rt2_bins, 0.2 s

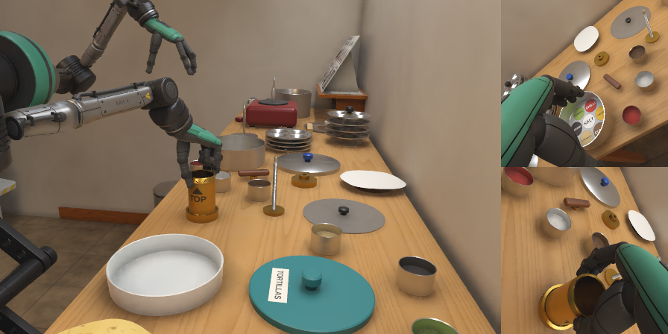R 503 143 92, 2 2 -100, 56 83 3, 49, tips 4 15 123, 26 76 124, 8 83 125, -10 41 57, -22 41 52. L 356 426 296, 0 0 -100, -100 0 0, 96, tips 15 12 123, 21 -106 124, 4 -106 125, -13 -107 122, -28 -104 102. Base. Camera 712 -647 384, -11 94 -31, 99 12 2

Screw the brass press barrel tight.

0 128 131 137 132 126 144 162 128 128 128 128 128 128 128 128 128 128 128 128 128 128 128 128 128 128 128 128 128 0 128 128 128 128 128 128 128 128 128 128 128 128 128 128 128 128 128 128
